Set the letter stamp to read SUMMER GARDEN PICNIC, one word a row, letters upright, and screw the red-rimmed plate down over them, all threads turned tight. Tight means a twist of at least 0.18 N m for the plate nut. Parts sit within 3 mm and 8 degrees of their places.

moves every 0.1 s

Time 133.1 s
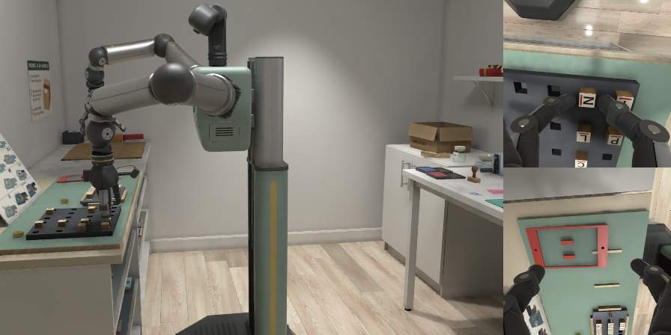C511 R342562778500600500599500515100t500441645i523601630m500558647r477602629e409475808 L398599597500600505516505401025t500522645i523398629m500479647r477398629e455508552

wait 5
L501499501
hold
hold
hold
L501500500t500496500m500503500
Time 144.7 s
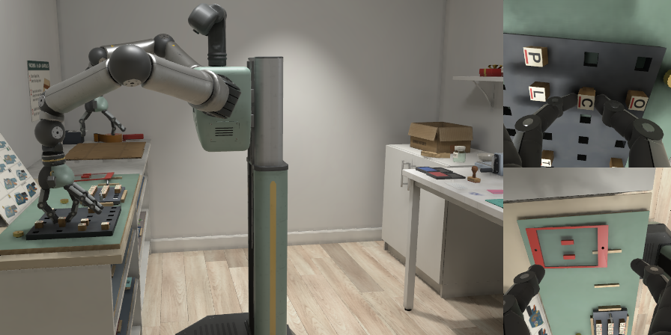C511 R342562778500600500599500515100t500441645i523601630m500558647r477602629e409475808 L368597592505600501401505484016t500517645i523397629m500483647r477398629e428496567

L504470513t500486493i500506505m500523489r500506505
L505475529t500485493i500506505m500523489r500506505
L507482543i500506505r500508506e489487513
L508491550i500506505r500505504e485490515
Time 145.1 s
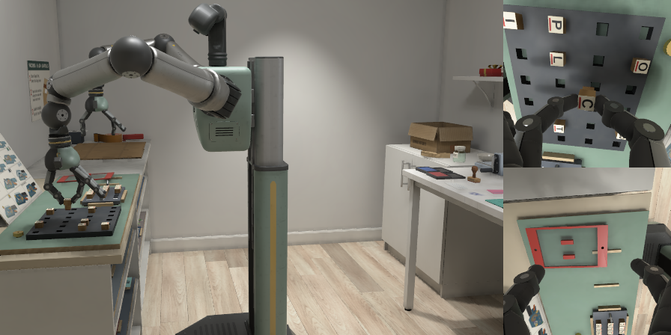C511 R342562778500600500599500515100t500441645i523601630m500558647r477602629e409475808 L370587604505600501401505484013t500515644i523404634m500485646r477407637e427491569

L508497551t500486494i500507505r500504502e482495516
L509500551i500507504e479497519
L509500552
L509500551i500506503r500498499
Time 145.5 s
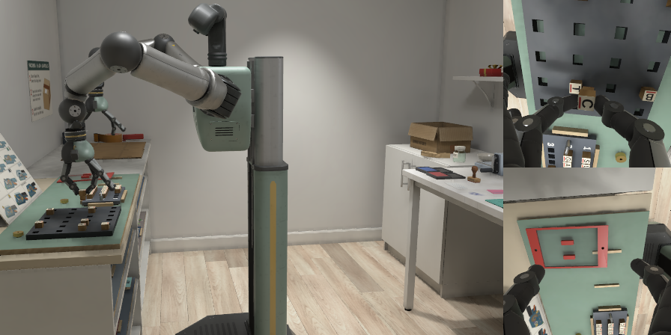C511 R342562778500600500599500515100t500441645i523601630m500558647r477602629e409474808 L373586627505600500401505484013t500515644i523412640m500485646r477415642e419489577

L509500551i500507504
L509499551
L509499551i500507503e477497532
L509500552500500501500e478496534
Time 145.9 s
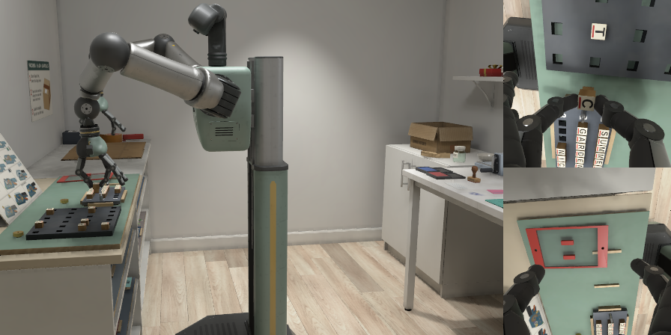C511 R342562778500600500599500515100t500441645i523601630m500558647r477602629e409474808 L377586649505600500401505484013t500515644i523419644m500485646r477412641e409488590

L509500551e479499536
L509499549e480501537
L508499547e482502537
L507503541e485504534
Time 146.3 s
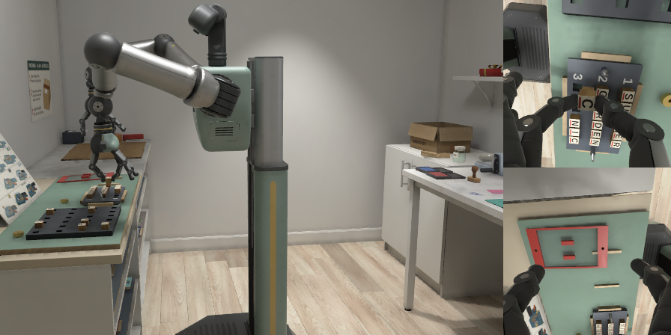C511 R342562778500600500599500515100t500441645i523601630m500558647r477602629e409474808 L381586671505600500401505484013t500515644i523422645m500485646r477411640e401487606

L507507536e487506531
L505511526
L504516517
L502516508
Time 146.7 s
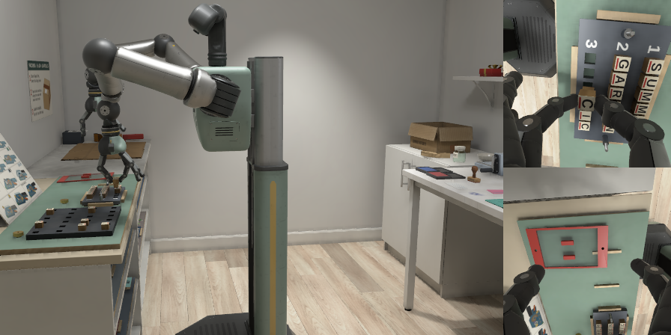C511 R342562778500600500599500515100t500441645i523601630m500558647r477602629e409475808 L383591683505600500401505484013t500515644i523422645m500485646r477411640e396491617

L501513502
L501507499
hold
hold
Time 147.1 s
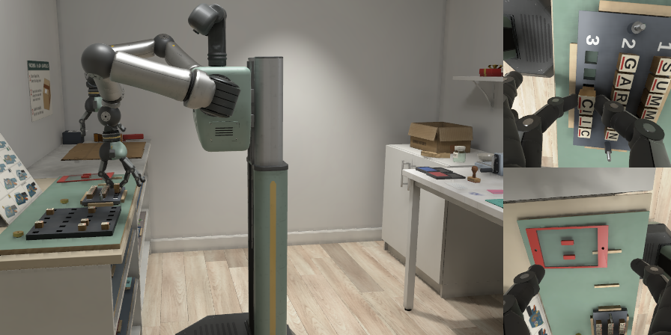C511 R342562778500600500599500515100t500441645i523601630m500558647r477602629e409475808 L383595684505600500401505484013t500515644i523422645m500485646r477411640e395493618

hold
hold
hold
L501499498
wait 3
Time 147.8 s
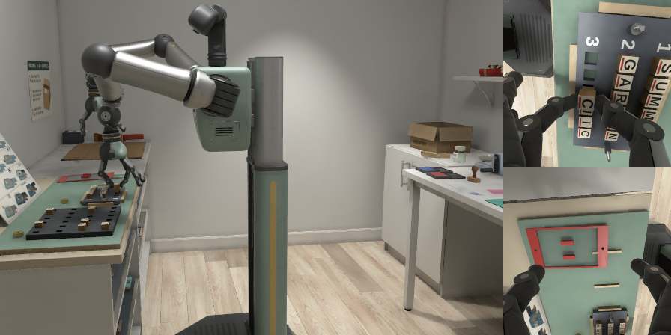C511 R342562778500600500599500515100t500441645i523601630m500558647r477602629e409475808 L383595684505600500401505484013t500515644i523422645m500485646r477411640e395493618

L501500500501500499500
L500502500501500497500
L500502500501500496500
L501502500
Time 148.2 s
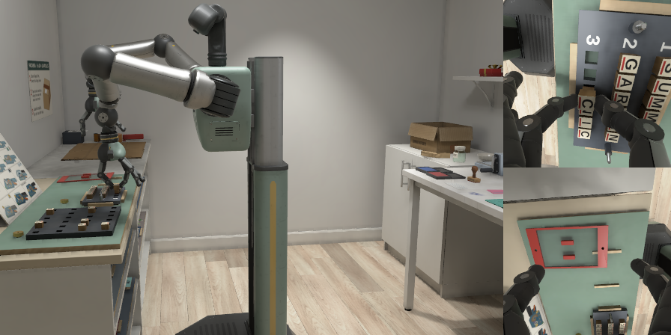C511 R342562778500600500599500515100t500441645i523601630m500558647r477602629e409475808 L382595684509600502402509484013t500515644i523422645m500485646r477411640e395494618

L501503499
L501503499
L501503499
L501504499
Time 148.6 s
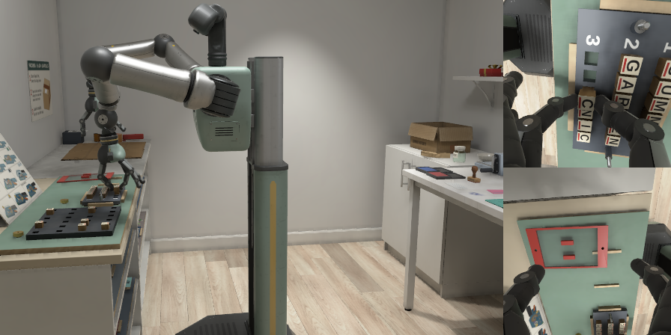C511 R342562778500600500599500515100t500441645i523601630m500558647r477602629e409475808 L382597684509600502402509484013t500515644i523422645m500485646r477411640e394496618

L501504499
L501504499
L502504500
L502503500
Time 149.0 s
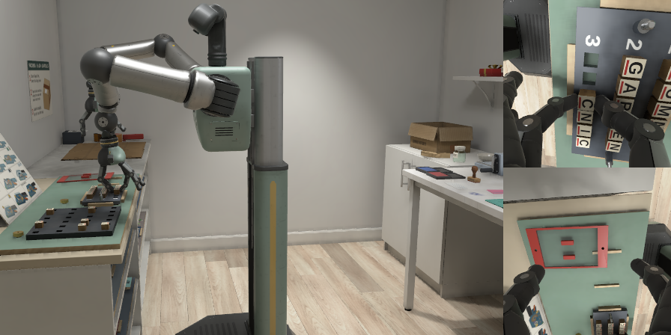C511 R342562778500600500599500515100t500441645i523601630m500558647r477602629e409475808 L382599684509600501402509484013t500515644i523422645m500485646r477411640e394497618

L501502499
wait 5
L502500499
hold
hold
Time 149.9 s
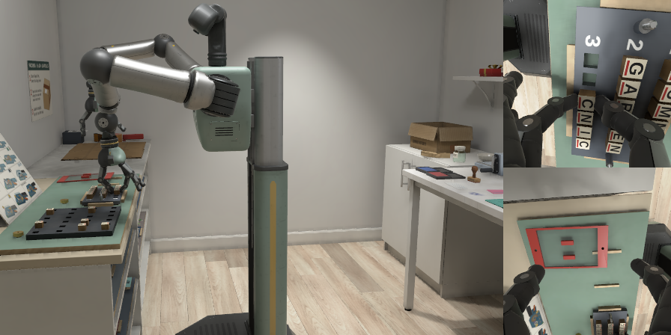C511 R342562778500600500599500515100t500441645i523601630m500558647r477602629e409475808 L382600684509600502402509484013t500515644i523422645m500485646r477411640e394497618

Lt500489496m500518493
L501499500t500496499m500506498
Lt500501500m500499500
hold
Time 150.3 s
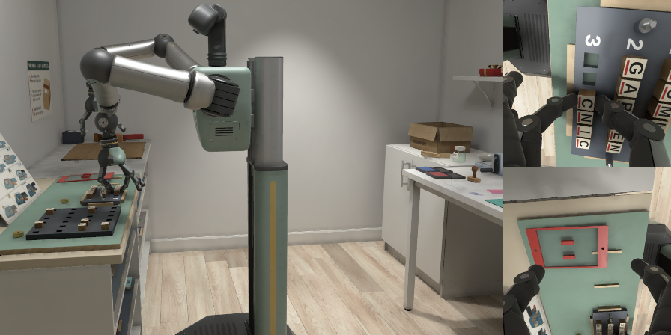C511 R342562778500600500599500515100t500441645i523601630m500558647r477602629e409475808 L382600684509600502402509484016t500516644i523422645m500483646r477411640e394497618

L501499499t500501500
L501497499t500501500m500500499
L501490499t500503500i500498499m500498500r500499499
L502482497t500503500m500498500
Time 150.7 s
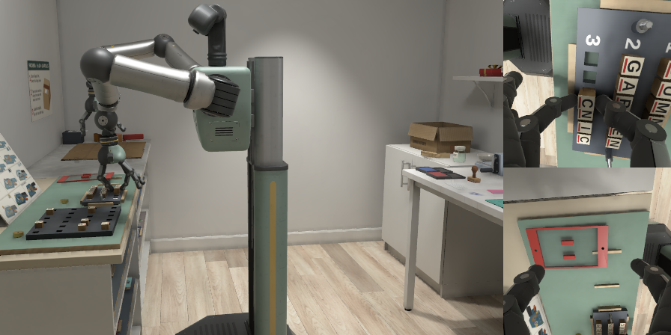C511 R342562778500600500599500515100t500441645i523601630m500558647r477602629e409475808 L382597684509600502402509484019t500519644i523422644m500482646r477412641e394496618

L504477486
L506477473t500502500i500490495r500492494
L508484459500500501500t500502500i500484491r500492494e517486464
L510492449r500486489
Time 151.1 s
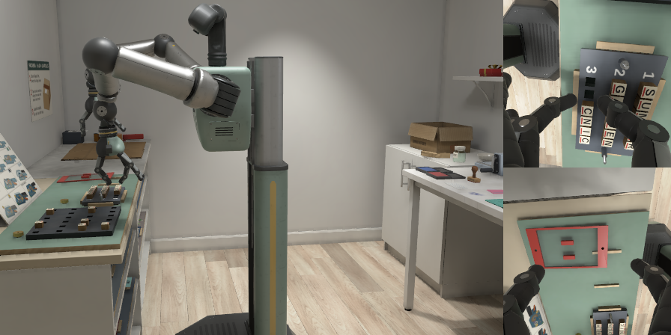C511 R342562778500600500599500515100t500441645i523601630m500558647r477602629e409474808 L385589670508600502402508484023t500521645i523410639m500481646r477411640e399490607

L511497446i500488492m500499500
L511499446i500491493r500491493
L511499447i500493494
L511499446499500501500i500495496r500496497e532500459
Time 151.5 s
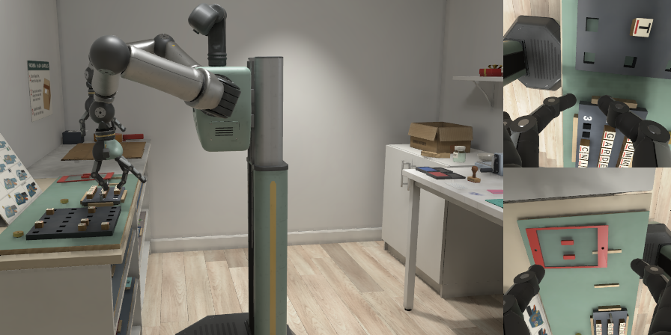C511 R342562778500600500599500515100t500441645i523601630m500558647r477602629e409475808 L389589647507600502402508484024t500522645i523400631m500480646r477404635e411490586

L511499446r500496497e535500461
L511499446r500496497e537503463
L511499447r500496496e537507466
L511499446r500496496e539509468
